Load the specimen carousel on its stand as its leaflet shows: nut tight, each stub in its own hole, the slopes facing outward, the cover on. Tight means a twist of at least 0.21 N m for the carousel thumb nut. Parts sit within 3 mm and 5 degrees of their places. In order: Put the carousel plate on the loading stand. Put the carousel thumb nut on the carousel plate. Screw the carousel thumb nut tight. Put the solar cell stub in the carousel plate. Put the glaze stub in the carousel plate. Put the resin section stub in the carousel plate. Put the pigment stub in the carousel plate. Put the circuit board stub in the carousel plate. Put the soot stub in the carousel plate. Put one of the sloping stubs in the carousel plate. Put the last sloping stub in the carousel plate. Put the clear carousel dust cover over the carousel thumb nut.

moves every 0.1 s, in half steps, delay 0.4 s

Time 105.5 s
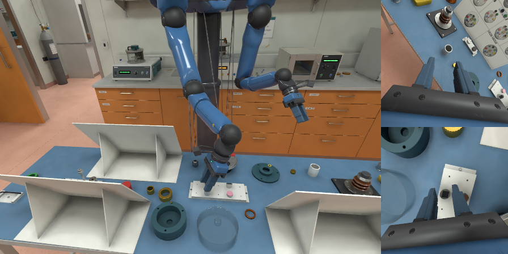C531 R508651383464593490473500596031e500584462 L623617442529570435423476440040e577603549

R501528498
R500514500
hold
hold
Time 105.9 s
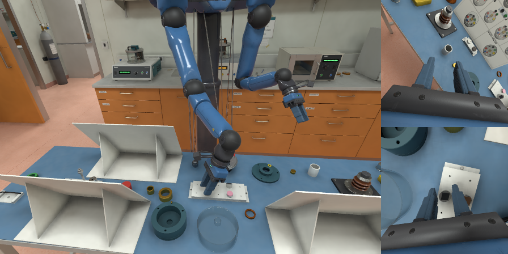C531 R508658382464593490473500596031e501582459 L623617442529570435423476440040e577603549

R500498500500498500469
hold
R500500500
hold
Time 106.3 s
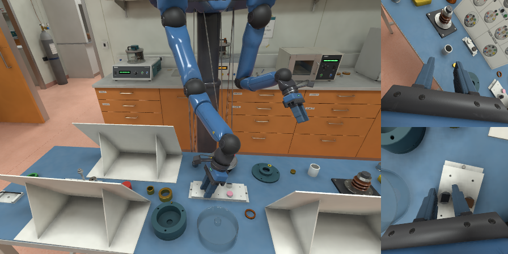C531 R508660382464593490473500596031e501581459 L623617442529570435423476440040e577603549

hold
hold
hold
hold
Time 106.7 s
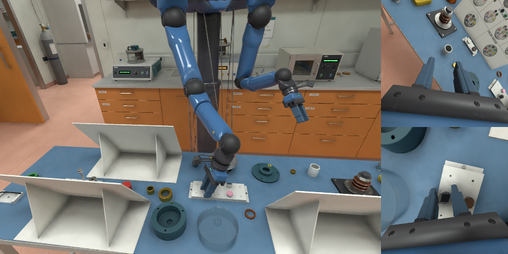C531 R508660382464593490472500596023e501581459 L623617442529570435423476440040e577603549

R502484501
R502468504
R505454517500488500500
R508446535500472500500
R513452557500456500500
R518462573500446500500
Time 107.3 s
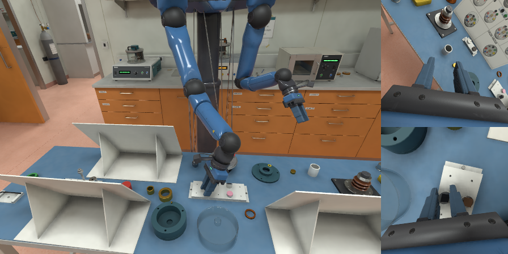C531 R508657382464593489472500596023e500583460 L623617442529570435423476440040e577603549

R520474580502438501500
R522482582502432501500
R522490584502430501500
R525494587500430500500
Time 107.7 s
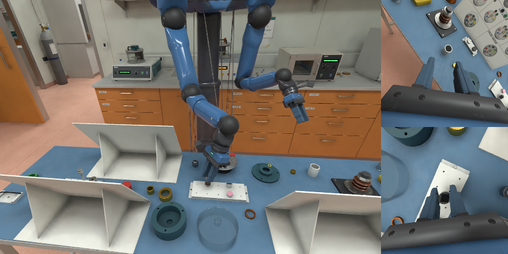C531 R511646393469593478444501583023e495595478 L623617442528570435423476440040e577603549

R527500588500436500500
R524506588500442500500
R518512571500458500500
R513516548501478498500
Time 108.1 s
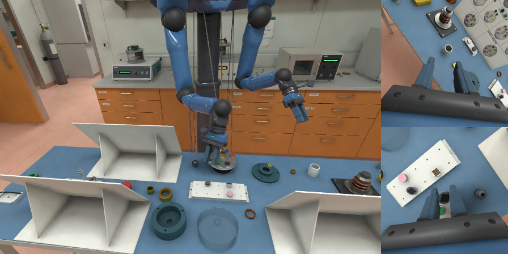C531 R516643412484593466410500544023e487603500 L623617442528570435423476440040e577603549

R508520525503490500500
R502522507
R500516500500500500500
hold
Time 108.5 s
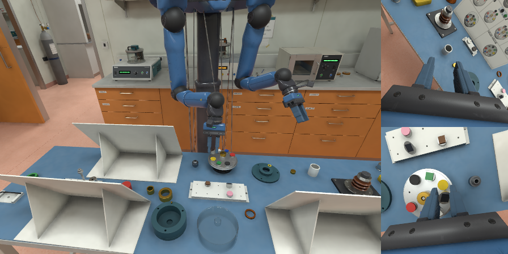C531 R520645428495593462401500514023e479605514 L623617442529570435423476440040e577603549

hold
hold
hold
R500506500
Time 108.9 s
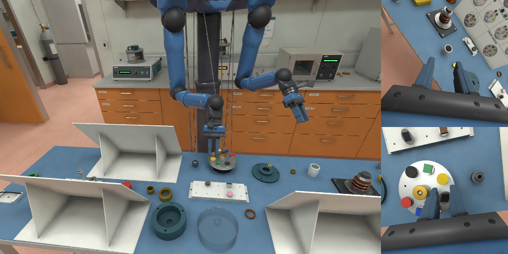C531 R521648428495593463401500512023e478605515 L623617442529570435423476440040e577603549

R500514500
R500516500
R500514500500498500500
R500508500
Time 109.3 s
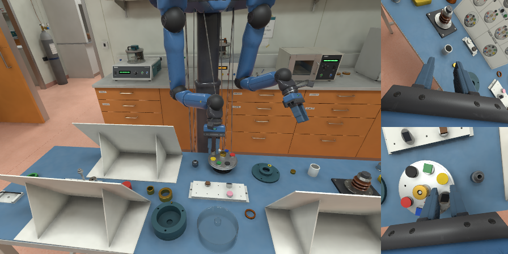C531 R521649429495593463401500512023e478605516 L623617442529570435423476440040e577603549

hold
hold
hold
R499506502500500500515
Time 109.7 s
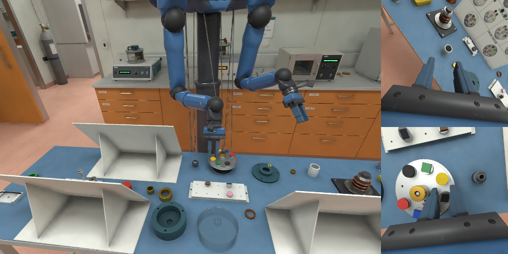C531 R521651428495593462401500511023e478605516 L623617442529570435423476440040e577603549

R499506502500500500509
hold
hold
hold
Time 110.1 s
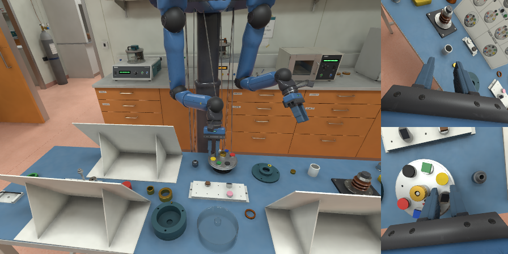C531 R521651429496592462401500511023e478605516 L623617442529570435423476440040e577603549

hold
R501492498
R501478498
R500466500
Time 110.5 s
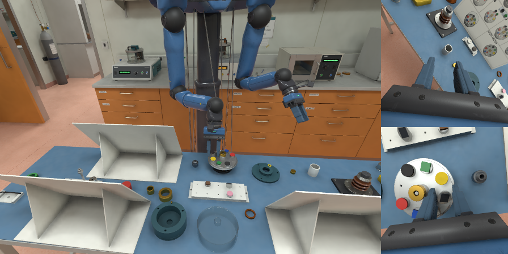C531 R521652429496593462401500511032e478605516 L623617442529570435423476440040e577603549

R500464500
R500472500
R500486500
hold
hold
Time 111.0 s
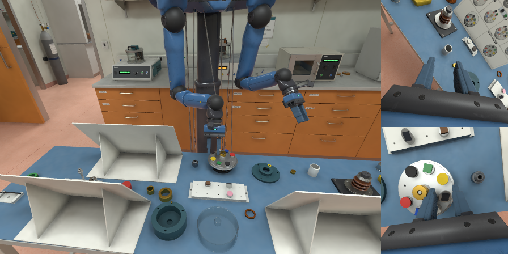C531 R521648429496593462401500511032e478605516 L623617442529570435423476440040e577603549

hold
R505492484504514495503
R512484466507530488500
R520492447511552480500
R522504433516572474496
